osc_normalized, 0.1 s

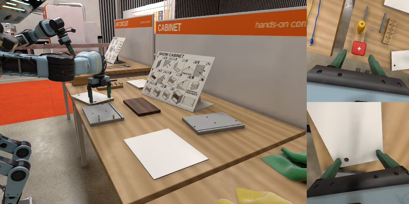R 572 -159 788, 0 0 -100, 95 32 0, 106. L 511 320 997, 36 2 -93, 5 -100 0, 66. Base. Camera 322 -1229 1139, 46 83 -33, 88 -48 1

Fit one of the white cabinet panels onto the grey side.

[0.020, 0.017, 0.000, 0.002, 0.000, 0.153, -0.94, 0.000, 0.000, 0.000, 0.000, 0.000, 0.000, -0.20, 0.000, 0.000, 0.000]
